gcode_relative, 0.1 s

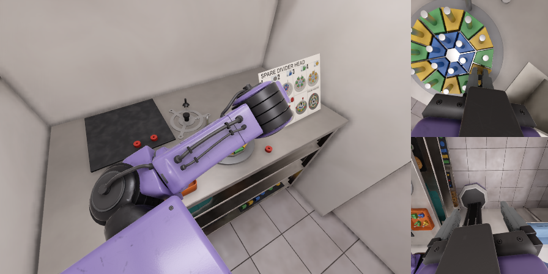R 388 -170 385, 0 0 -100, 0 -100 0, 94. L 584 415 69, -10 32 -94, 96 30 0, 12. Base. Head 52 48. Camera 99 62 629, 41 53 -74, 79 -62 0

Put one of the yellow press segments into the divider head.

T2 G91 G1 X0.3 Y0.1 Z-1.6 A0.0 B0.0 C0.0 S0.5
